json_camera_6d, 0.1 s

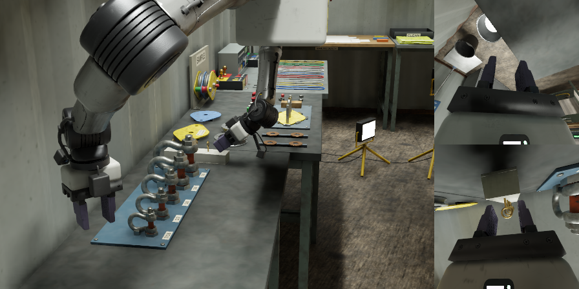R 15 -3 1755, -74 53 41, -29 29 -91, 40. L -223 133 1000, 2 95 31, 83 -19 52, 38. Base. Camera 597, -2 -95 -31
{"right": {"position": [0.015, -0.003, 1.755], "rotation": [0.605, 0.794, 0.064, -0.289, 0.294, -0.911], "gripper": 0.040}, "left": {"position": [-0.223, 0.133, 1.000], "rotation": [-0.555, -0.243, 0.796, 0.831, -0.189, 0.522], "gripper": 0.038}, "base": [0.000, 0.000, 0.000]}

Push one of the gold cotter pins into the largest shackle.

{"right": {"position": [0.015, -0.003, 1.755], "rotation": [0.605, 0.794, 0.065, -0.288, 0.294, -0.911], "gripper": 0.000}, "left": {"position": [-0.223, 0.133, 1.000], "rotation": [-0.555, -0.243, 0.796, 0.831, -0.189, 0.522], "gripper": 0.038}, "base": [0.000, 0.000, 0.000]}
